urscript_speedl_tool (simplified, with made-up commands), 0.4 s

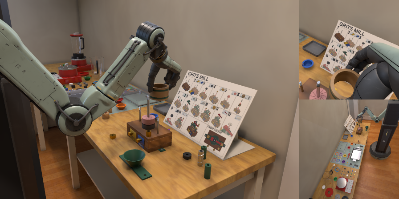R 40 275 950, -21 94 27, 79 0 62, 68, tips 20 13 148, 30 101 150, 8 100 150, -13 52 68. Base. Camera 1327, 0 33 94, 100 0 0

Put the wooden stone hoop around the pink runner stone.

speedl(in_tool([0.135, 0.009, 0.105, 0.05, 0.00, -0.15]), a=5)
rq_move(136)
set_thumb([0.000, 0.000, 0.000])
set_index([0.000, 0.000, 0.000])
set_middle([0.000, 0.000, 0.000])
set_ring([0.000, 0.000, 0.000])
set_base([0.000, 0.000, 0.000])
